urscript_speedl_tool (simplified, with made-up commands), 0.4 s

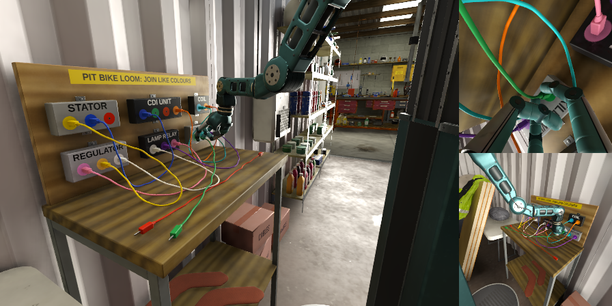R -114 197 932, -64 68 36, -59 -74 34, 28, tips 0 30 106, 16 9 153, -16 9 153. Base. Camera 267, 0 27 96, 100 2 0

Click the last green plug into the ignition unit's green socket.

speedl(in_tool([0.000, -0.009, -0.052, 0.00, 0.00, 0.00]), a=5)
rq_move(208)
set_thumb([0.000, 0.000, 0.000])
set_index([0.000, 0.000, 0.000])
set_middle([0.000, 0.000, 0.000])
set_base([0.000, 0.000, 0.000])
